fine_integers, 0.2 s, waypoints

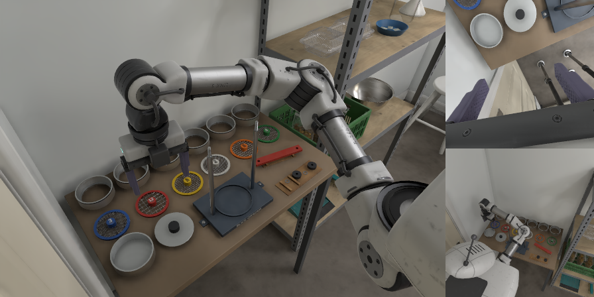R 631 233 324, 0 0 -100, -18 -98 0, 96. Base. Camera 208 394 809, 58 -44 -68, -62 -79 -2
63096,23265,32394,31273,-2888,9,9581,0,0,0

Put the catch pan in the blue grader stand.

64617,25970,23430,30446,-7547,-32,2994,-6,-28,2
